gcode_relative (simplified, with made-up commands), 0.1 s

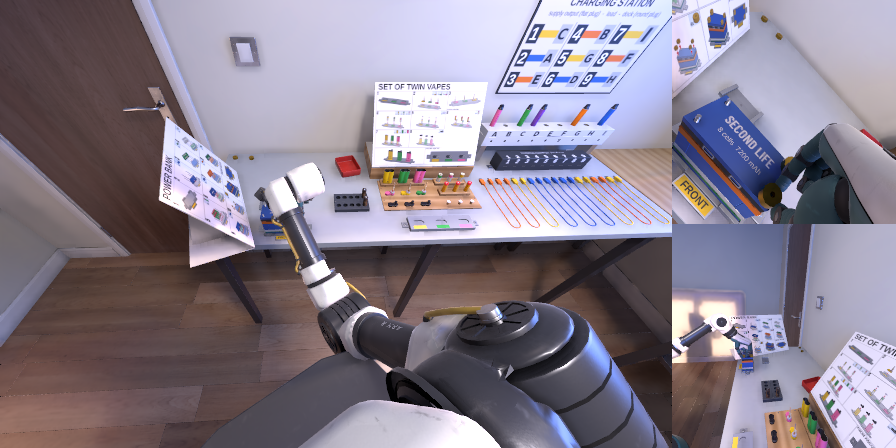R 578 -237 102, 1 -2 -100, 97 -25 2, 3, tips 10 34 123, 16 58 124, 7 45 78, -10 40 69, -21 39 62. Base. Head -32 47. Camera 76 -47 646, 55 -36 -75, -53 -85 2

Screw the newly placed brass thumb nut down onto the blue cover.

G91 G1 X0.2 Y0.5 Z0.0 A0.0 B0.0 C0.0 S14.8
M100 (base) 0.0 0.1 0.1
